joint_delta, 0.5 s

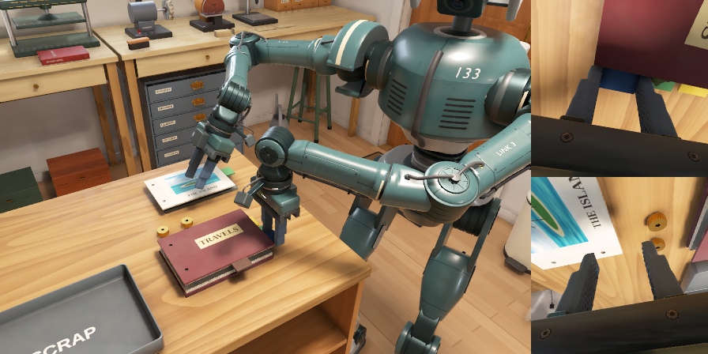R joints 58 81 -66 124 -126 71 64, 452 -379 84, 50 -15 -85, 28 96 0, 44. L joints 72 -15 -75 60 -115 98 55, 444 -145 44, 0 0 -100, -27 -96 0, 35. Torso joints 384. Base. Camera 955 269 617, -63 -54 -55, -66 75 1

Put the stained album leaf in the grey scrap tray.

L512503508511507511506485 B500500500
